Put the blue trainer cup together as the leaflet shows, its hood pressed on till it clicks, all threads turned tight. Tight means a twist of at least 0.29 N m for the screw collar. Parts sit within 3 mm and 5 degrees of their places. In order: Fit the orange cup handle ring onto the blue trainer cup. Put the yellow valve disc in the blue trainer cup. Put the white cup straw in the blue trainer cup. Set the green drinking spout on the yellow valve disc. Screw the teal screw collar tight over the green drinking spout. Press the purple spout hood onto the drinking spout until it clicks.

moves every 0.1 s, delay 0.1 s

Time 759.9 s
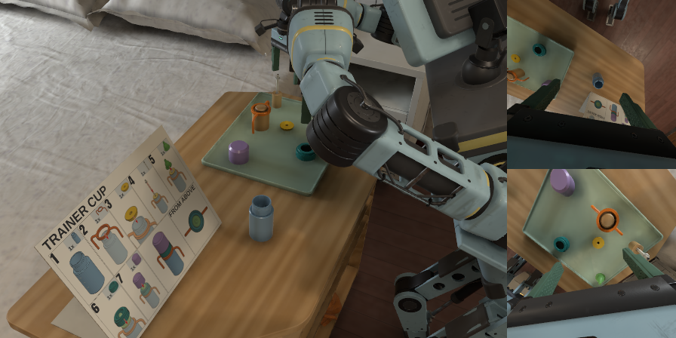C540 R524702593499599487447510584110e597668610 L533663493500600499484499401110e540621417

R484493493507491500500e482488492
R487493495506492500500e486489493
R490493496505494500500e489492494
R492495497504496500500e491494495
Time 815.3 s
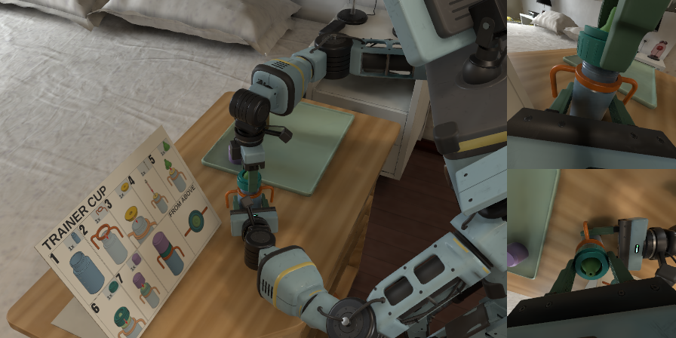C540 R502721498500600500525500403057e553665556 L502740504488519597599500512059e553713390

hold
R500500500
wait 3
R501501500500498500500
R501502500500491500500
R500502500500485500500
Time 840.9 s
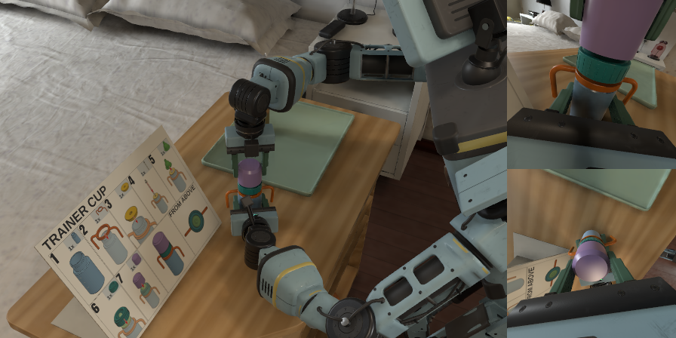C540 R502716498500600500600500507057e553669555 L502740504488519597599500512059e553713390

R499504500500519500500
R500505500500518500500
R500508500500511500500
R500510500500504500500
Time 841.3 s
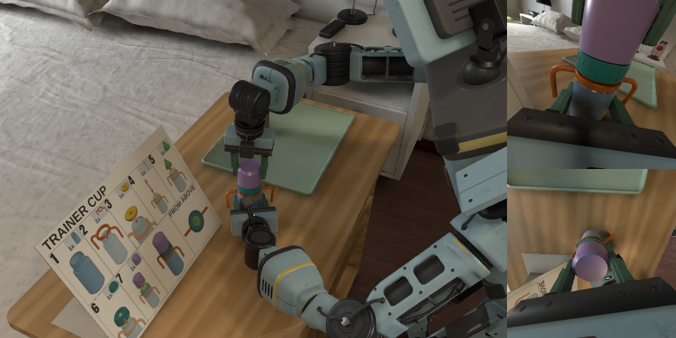C540 R502716498500600500599500483057e553670555 L502740504488519598599500512059e553713390

R500513500
R500515500e501504501
hold
hold
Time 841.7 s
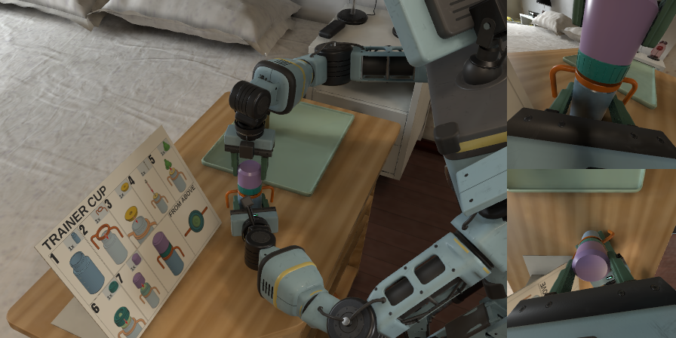C540 R502716498500600500598500482057e553670555 L502740504488519598599500512059e553713390

L500500500499500500500
hold
hold
R500510500
R500505500
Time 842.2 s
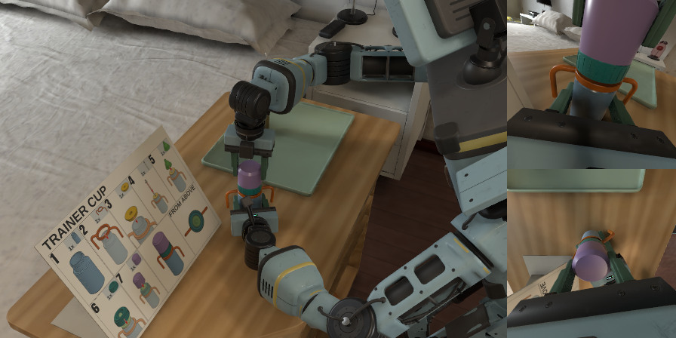C540 R502716498500600500598500482057e553670555 L502740504488519597599500512059e553713390

R499501500
R500498500
R500497500
hold
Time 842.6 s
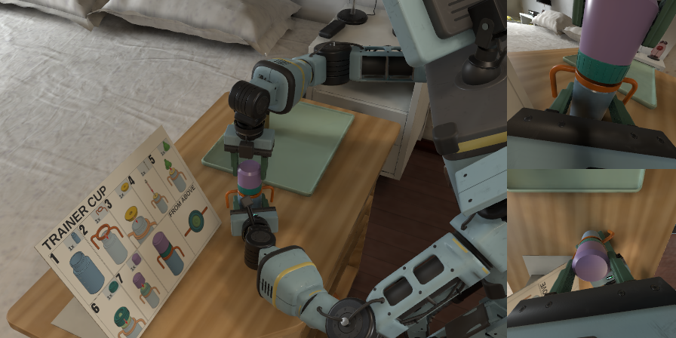C540 R502716498500600500598500482057e553670555 L502740504488519597599500512059e553713389

hold
hold
R500500500
R500501500500500500520 L500502500500500500510
L500502500500500500507
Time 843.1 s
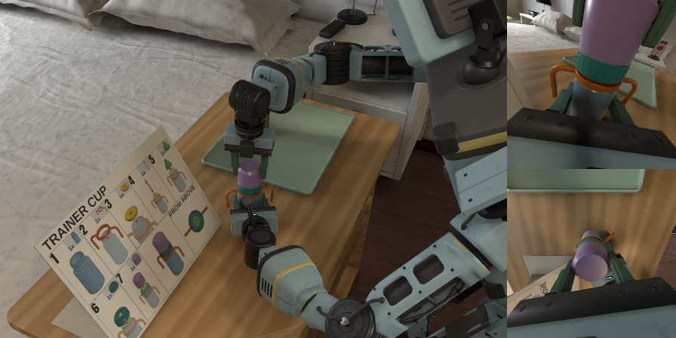C540 R502716498500600500598500482058e553670555 L502740504488519597599500512059e553713390

R500501500
hold
hold
hold
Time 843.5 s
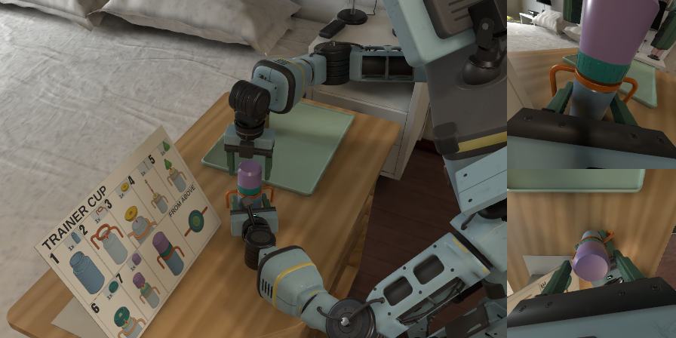C540 R502716498500600500598500482077e553670555 L502740504488519597599500512066e553713390

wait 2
R500493500 L500500493
R500484500 L501500484e502496485
R500473500 L503500473
R501466501 L504499465
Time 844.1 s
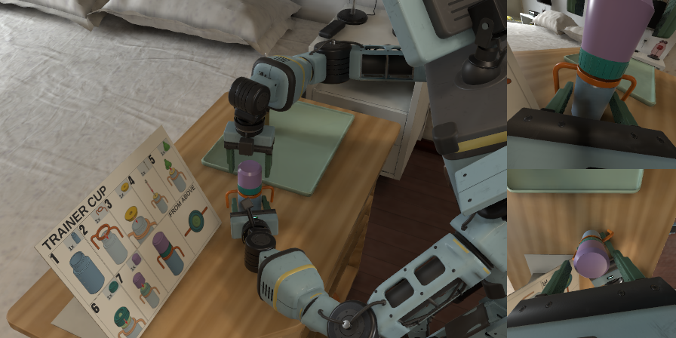C540 R502711499500600500598500482077e553667555 L503740500488519597599500513066e554712384

R506465506 L505495458
R511469513e505482517 L504488456
R519478524e510480531 L504483461
R525486532e516480541 L503479469
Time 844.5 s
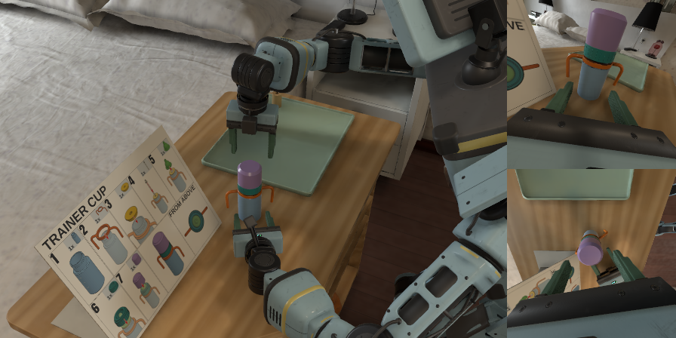C540 R505697502500600500598500483077e555658562 L505736482488519597599500513066e560708369

R527493533e519484541 L503483479
R525494530e519491536 L502488486
R519497522e514497525 L501495493
R512499514
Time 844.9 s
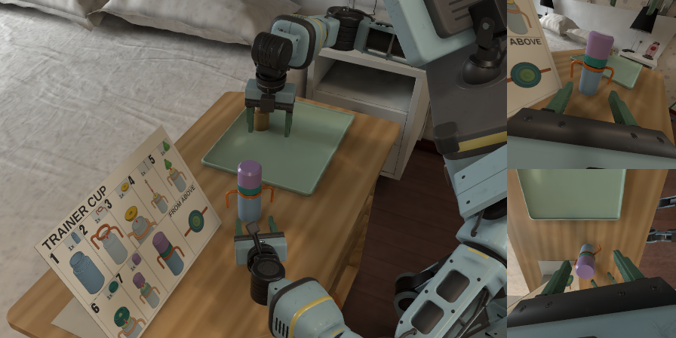C540 R516694516500600500598500482077e562654577 L506730473488519597599500513066e562704363

R505499507
hold
R500500500 L500500500
hold
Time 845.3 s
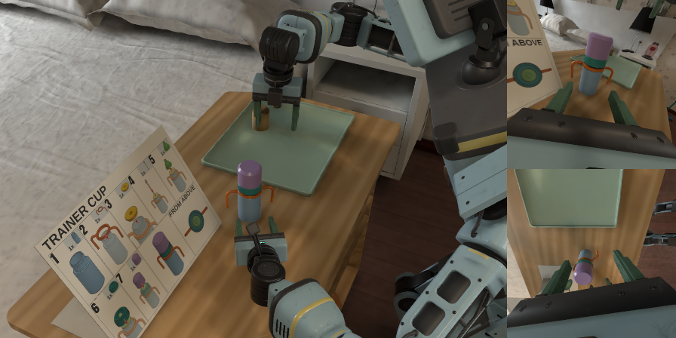C540 R518693519500600500598500482077e563654579 L506730473488519597599500512066e562704363

hold
hold
hold
hold
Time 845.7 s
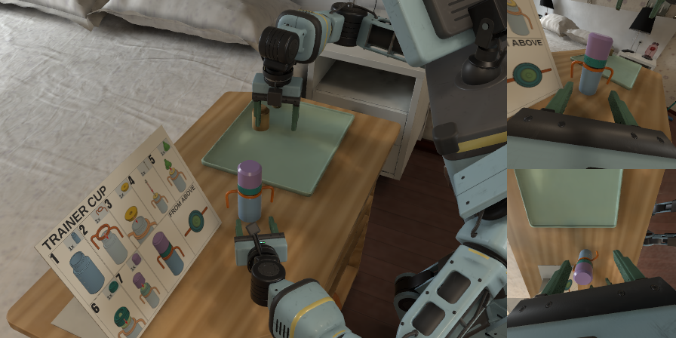C540 R518693519500600500598500482077e563654579 L506730473488519597599500512066e562704363

hold
hold
hold
hold
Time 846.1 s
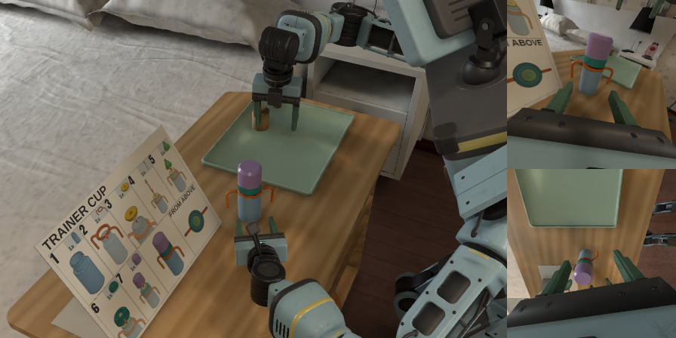C540 R518693519500600500598500482077e563654579 L506730473488519597599500512066e562704363

done
